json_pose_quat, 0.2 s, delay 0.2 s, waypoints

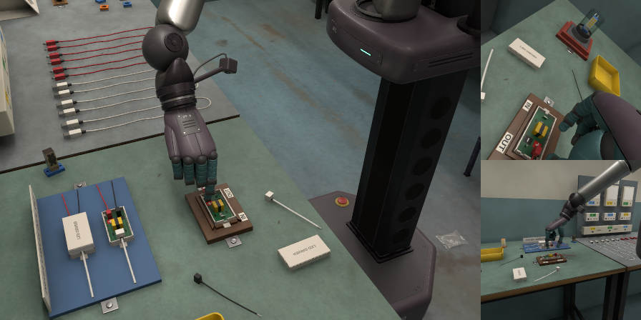R 542 188 67, 0 0 -100, 0 100 0, 16, tips 15 30 124, 13 78 127, 6 43 74, -10 40 66, -21 39 60. Base. Camera 720 786 615, -30 -72 -63, -92 39 0
{"arm": {"position": [0.542, 0.188, 0.067], "rotation": [0.000, 0.000, 1.000, 0.001], "gripper": 0.016, "thumb": [0.015, 0.030, 0.124], "index": [0.013, 0.078, 0.127], "middle": [0.006, 0.043, 0.074], "ring": [-0.010, 0.040, 0.066], "little": [-0.021, 0.039, 0.060]}, "base": [0.000, 0.000, 0.000]}

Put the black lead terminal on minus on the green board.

{"arm": {"position": [0.585, 0.288, 0.076], "rotation": [-0.001, -0.185, 0.983, 0.001], "gripper": 0.009, "index": [0.015, 0.064, 0.126], "ring": [-0.010, 0.041, 0.065], "little": [-0.022, 0.039, 0.059]}, "base": [-0.001, 0.000, -0.001]}
